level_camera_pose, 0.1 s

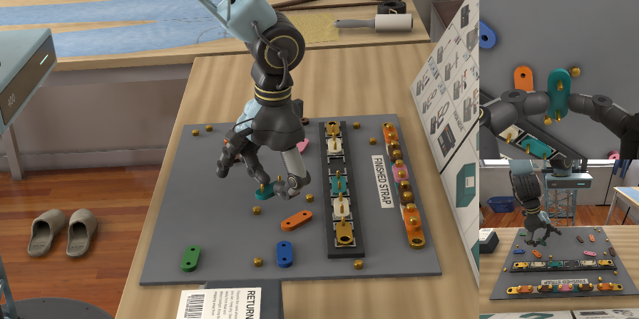R -2 684 1183, -8 99 8, -64 -11 76, 18, tips 0 -23 158, 30 101 174, 0 19 160, -30 108 170. Camera 1512, -4 47 88, 100 9 0
R499671546492599508436489576018t500500500i500500500m500500500r500500500

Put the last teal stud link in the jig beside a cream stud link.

R506671553490599508425488565003t500505498i500497501m500492497
